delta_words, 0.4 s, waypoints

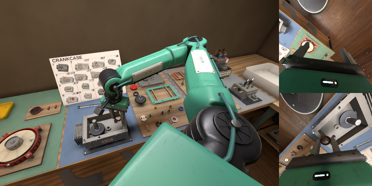R -100 468 346, 0 100 0, -97 0 24, 37. L -517 169 -49, 0 100 0, -66 0 -75, 110. Base. Head -49 42. Camera 597, 0 68 74, 100 0 0

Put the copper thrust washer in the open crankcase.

R left 111 up 12 near 17 cw 19 close 10 L near 1 tipaway 0 B500500500 E501500
